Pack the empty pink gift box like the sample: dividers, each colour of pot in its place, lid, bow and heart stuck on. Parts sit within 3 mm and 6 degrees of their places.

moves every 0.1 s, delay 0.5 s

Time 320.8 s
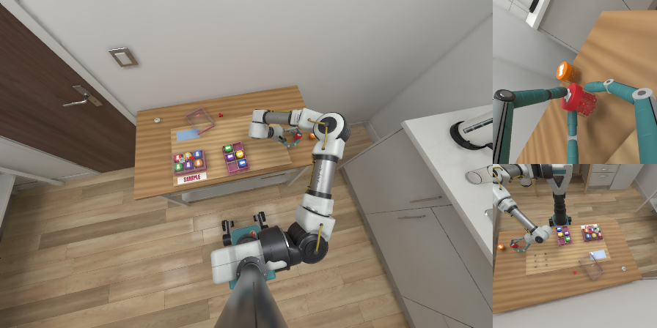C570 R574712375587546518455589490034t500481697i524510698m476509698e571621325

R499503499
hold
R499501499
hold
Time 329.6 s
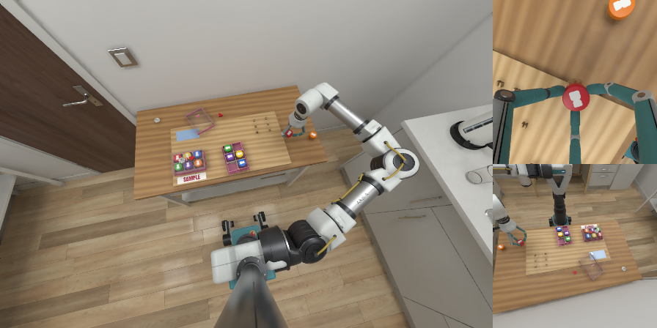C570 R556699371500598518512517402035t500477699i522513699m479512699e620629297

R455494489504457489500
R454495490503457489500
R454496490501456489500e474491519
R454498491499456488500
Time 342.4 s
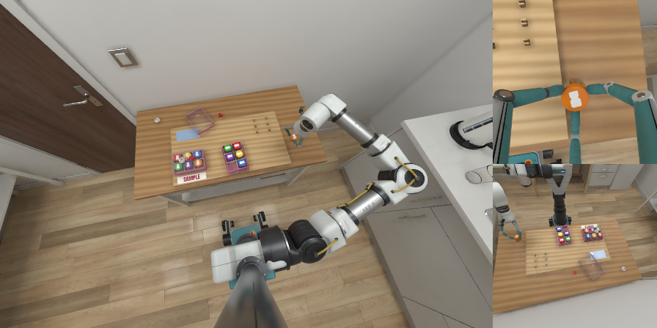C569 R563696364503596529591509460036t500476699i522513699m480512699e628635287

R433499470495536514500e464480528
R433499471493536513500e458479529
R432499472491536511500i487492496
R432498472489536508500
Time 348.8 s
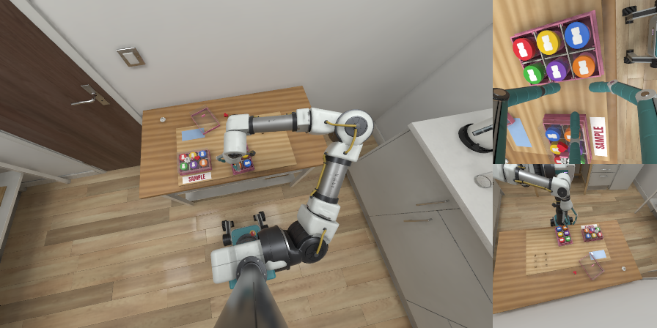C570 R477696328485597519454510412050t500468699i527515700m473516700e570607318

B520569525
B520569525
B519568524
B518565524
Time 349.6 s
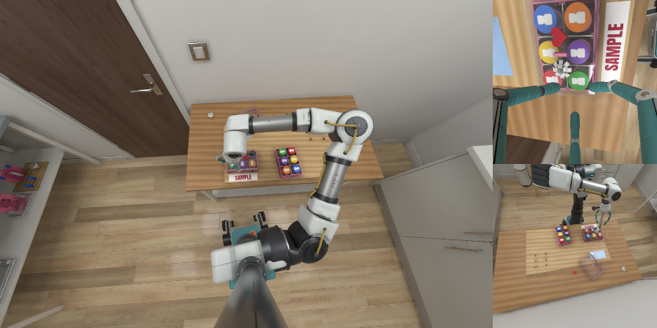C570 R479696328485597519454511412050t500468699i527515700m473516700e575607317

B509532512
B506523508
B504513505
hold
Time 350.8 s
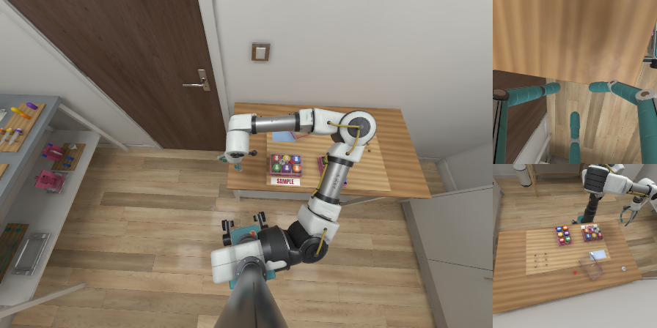C569 R481695328485597520454511412050t500468699i527515700m473516700e580608317

hold
R504499502501499499500
R511499506501497499500
R522500514502494497500
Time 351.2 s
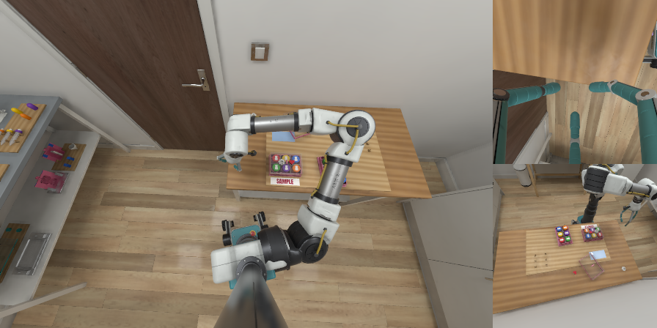C570 R480696328485597519454511412050t500468699i527515700m473516700e577608317

R533500521503492496500
R543501529504489495500
R551501535505487494500e545517486
R556501538505486493500e546517483
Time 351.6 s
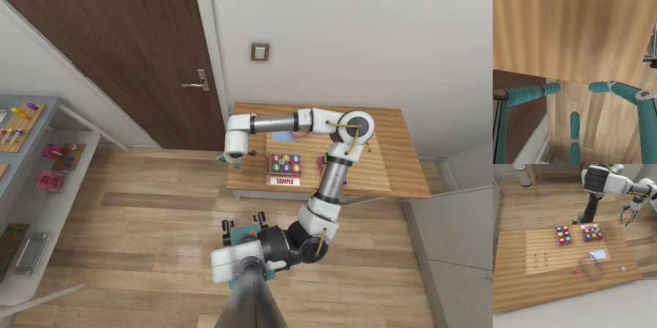C570 R480696328485597519454511412050t500468699i527515700m473516700e577608317

R559501539505486492500
R559501539505486491500
R559501539505485491500
R559501540505485491500
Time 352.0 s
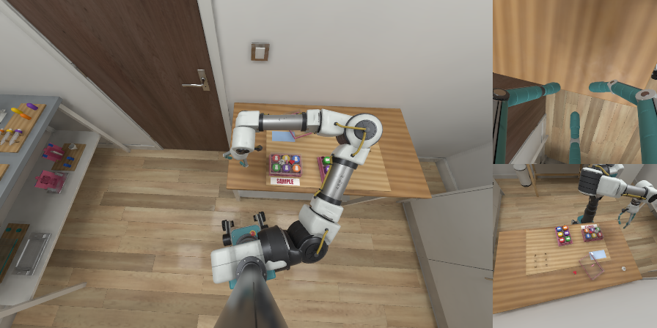C570 R487696333487597521460514410050t500468699i527515700m473516700e586611316

R559501540505485491500e534517480
R560501540505486491500e531516480
R560501539505486491500e529514479
R559501539504486491500
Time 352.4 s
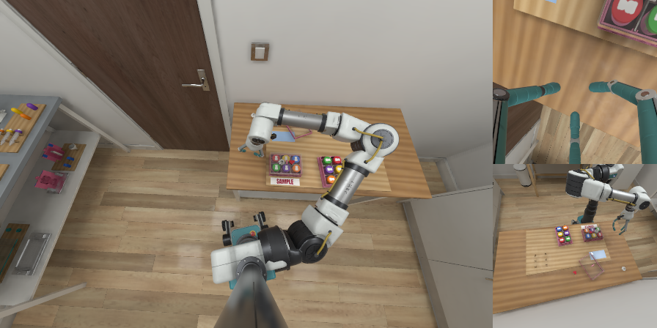C570 R507696346491597524477521405050t500468699i527515700m473516700e599616310

R559501539504485491500
R559500540504485491500
R559501539504485490500
R558501539504486490500
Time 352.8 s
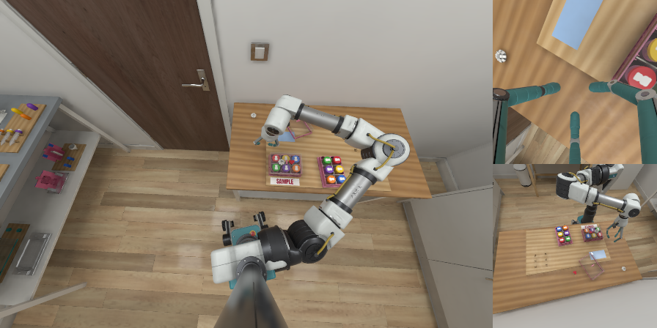C570 R525697360495596528494528404050t500468699i527515700m473516700e610621304

R556501537503487490500e511510491
R549500533503488492500e508507493
R542500527503490493500
R531499521502492495500
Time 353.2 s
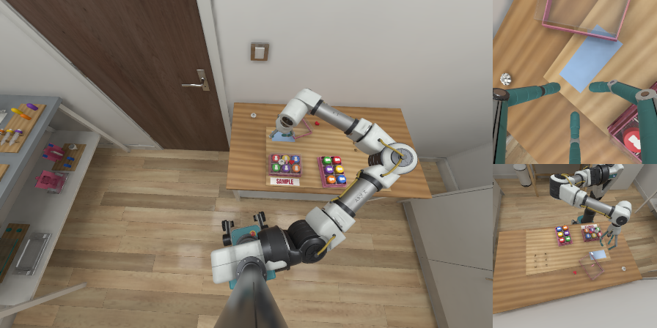C570 R544697372499595531512531406050t500468699i527515700m473516700e617626299

R522500514502495496500
R513499508501497497500
hold
hold
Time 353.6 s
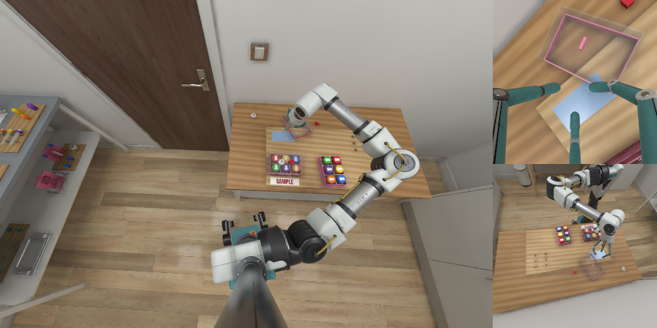C570 R562698385503594534529532410050t500468699i527515700m473516700e621630296

hold
hold
hold
hold
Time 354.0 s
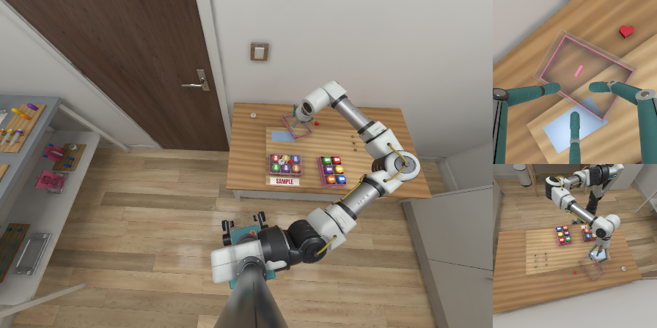C570 R570699391505593536537532413050t500468699i527515700m473516700e622631295

hold
R498498499
hold
hold
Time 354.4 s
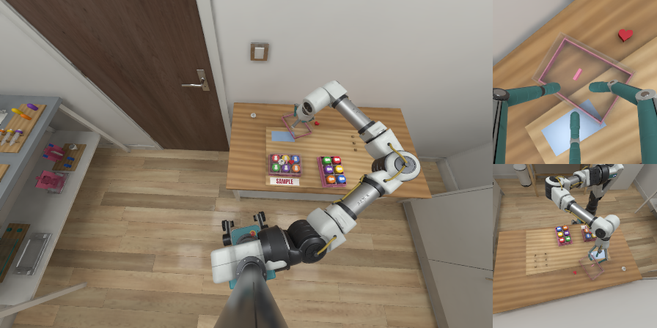C570 R571699392506593537537532413050t500468699i527515700m473516700e622631295

hold
hold
R501499501497500500500t500505500i495497500m505497500
R502500504493500501500t500511500i490495500m510494500
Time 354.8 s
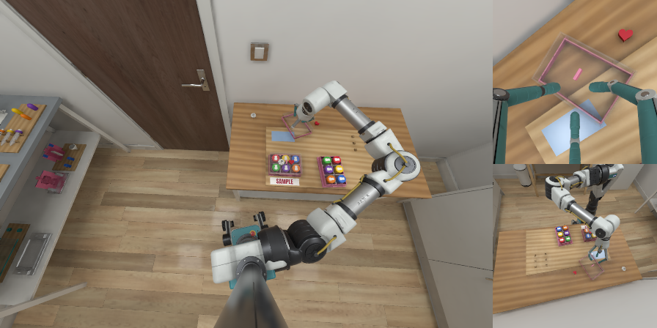C570 R571699392506593537537532413050t500468699i527515700m473516700e622631295

R506502511487500502500t500512500i489494500m511494500
R509504516481500503500t500507500i495497500m505497500
R511505521477501503500t500504499i494496498m507496498
R512506522475501504500t500502500i498499500m502498500
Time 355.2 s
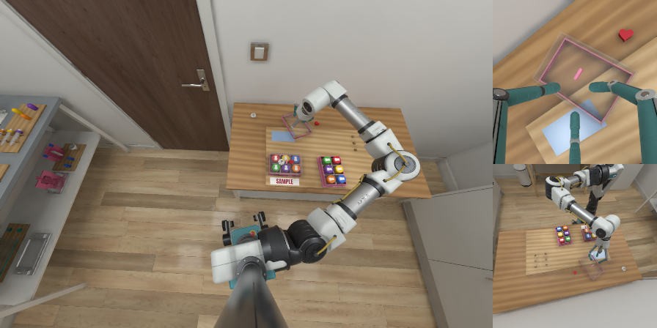C570 R571698392506593537537532413050t500468699i527515700m473516700e622631295

R510505520477501503500i498499500m503498500
R508505516481500503500t500505499i494497499m506497498
R505508510486500502500t500499500i501500500m501500500
R503512505491500502500t500504499i496497499m505497499
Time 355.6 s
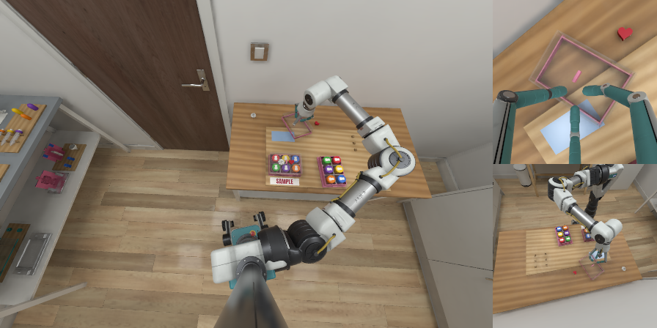C569 R572700394504597526537522410026t500480699i517510700m483510700e618630300

R501515501t500499501i502501501m497502501
R501514499498500500500
R500510498t500499501
hold
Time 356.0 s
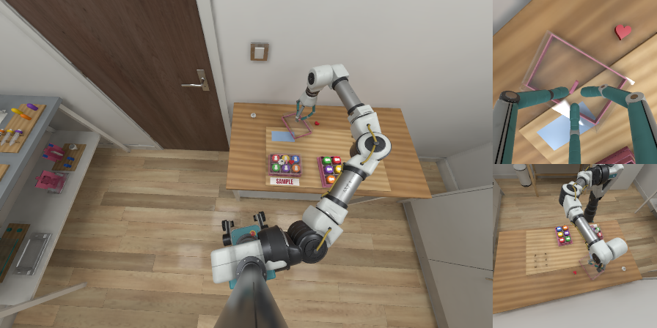C570 R576702398501600500536500407019t500483699i514508699m487507699e603631313

hold
hold
hold
hold
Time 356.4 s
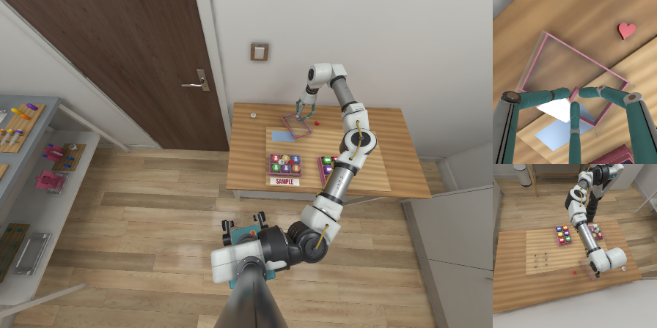C570 R577707399499600492536493407017t500484699i513507699m488507699e598634317

hold
hold
R500498498
hold
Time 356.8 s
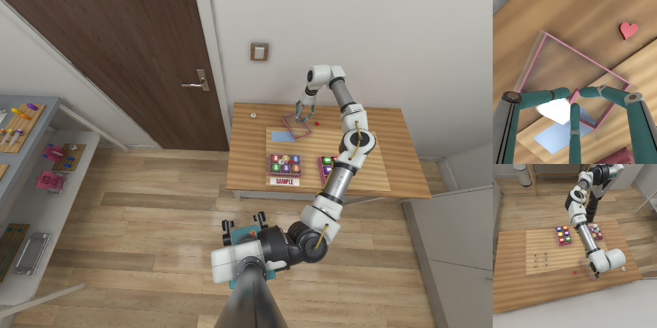C570 R577708399499600491536492407018t500484700i513507699m486508699e598635317

hold
Rt500505500i496498500m503498500
R499498498
Rt500505500i496498500
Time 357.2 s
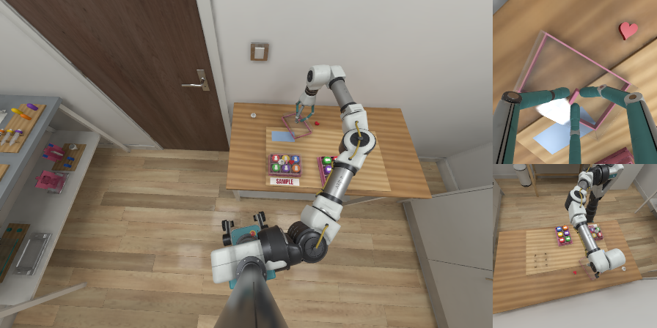C570 R577708399500600492536492407018t500484700i513507699m486508699e598635317

Rt500505500i496498500m503498500
Rt500501500i496497500m503498501
Ri501500500
Ri501500500m504497500
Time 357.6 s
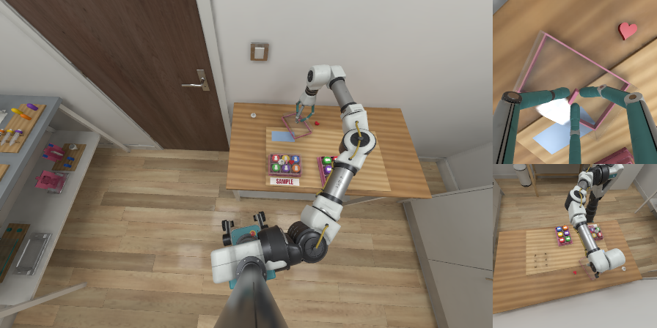C570 R577708399500600492536492407018t500484700i513507699m487508699e598635317

Rm505496499
Rm506496499
Rt500502499i499499499m502499499
R499498498t500509497i491495497m508495497
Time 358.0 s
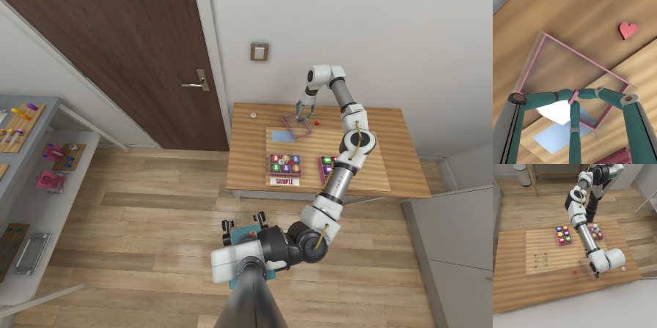C570 R577708399500600492536492407009t500490700i509506700m490506700e598635317

R499493498t500515494i484490493m514490493
R500485497t500518493i480488491m519486490
R502474492501501500500i484488492
R506465485501502500500t500517493m518486490
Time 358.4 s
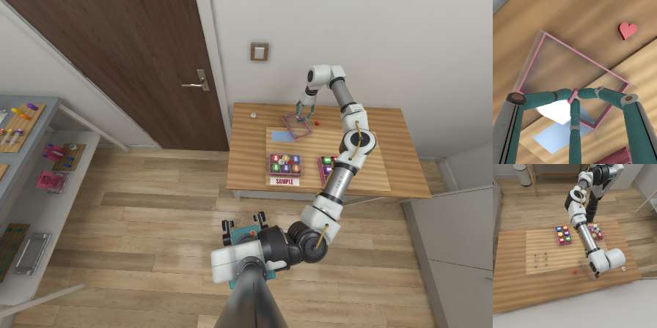C570 R577708399500600492536492407008t500488700i510506700m493505700e598635317

R513463471501504499500e525484477
R521465457501505499500t500517494m517485491e538484466
R526474445501506499500
R529482438501507500500
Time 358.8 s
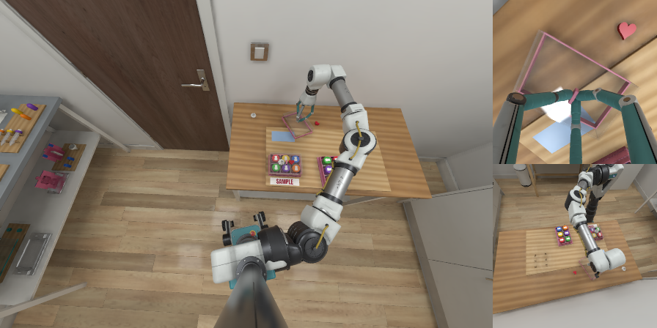C570 R577707399500600491536492407002t500491699i505505698m496504699e598634317

R531490435501508500500
R531495435501508500500
R531497434501508500500i485487493m516484491
R531498434501508499500
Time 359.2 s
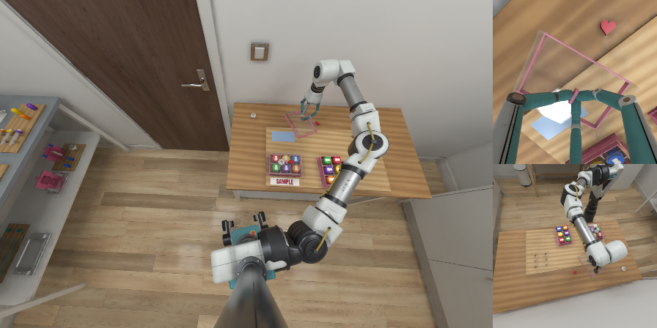C570 R581697393500600493533493406001t500491699i505504698m496504699e605629311

R531498434501508499500
R531499434501508499500
R531499434501507500500
R530499436501507500500i486488492m516484490
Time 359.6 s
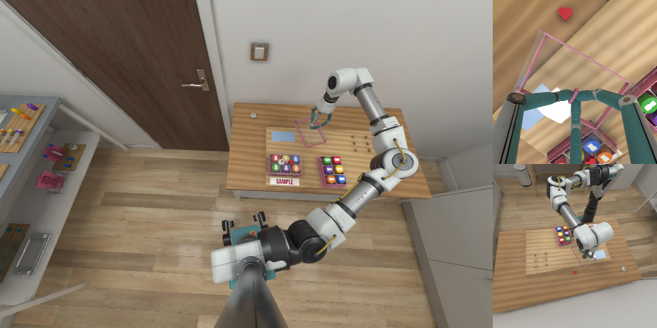C570 R590693374500600495525495403001t500491699i505504698m496504699e622630294

R524498447501506500500
R518499460
R512499471500504499500i487487493m515483491
R510499476e505514480
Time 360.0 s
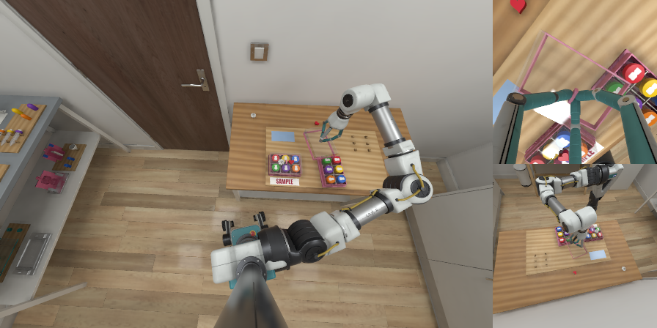C570 R600692354500600497517497401001t500490699i505504698m496503699e635641277

R510498478500503500500
R512498474500503500500
R514499470501504500500
R514501470
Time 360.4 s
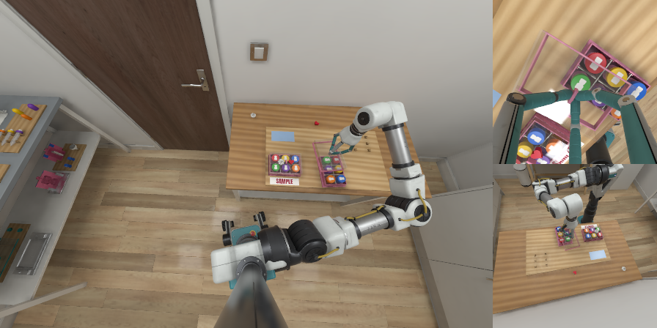C569 R608693338500600499510499400001t500490699i505503698m496503699e641653262

R511502474500503499500
R507503482i488488493m514483491
Re502495484
Re501494489
